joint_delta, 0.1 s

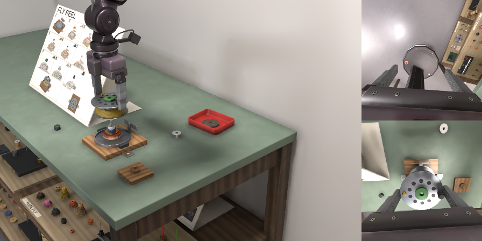R joints 4 70 -23 99 -75 -23 -6, 361 -416 136, 0 0 -100, -96 -29 0, 97. L joints -27 17 -24 135 12 -104 42, 271 141 191, 0 0 -100, 42 -91 0, 110. Torso joints 930. Base. Camera -707 -124 623, 81 -37 -45, -43 -90 -2

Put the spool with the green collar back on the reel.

R500489492486511492487483 L501498501498500500498500 B500500500
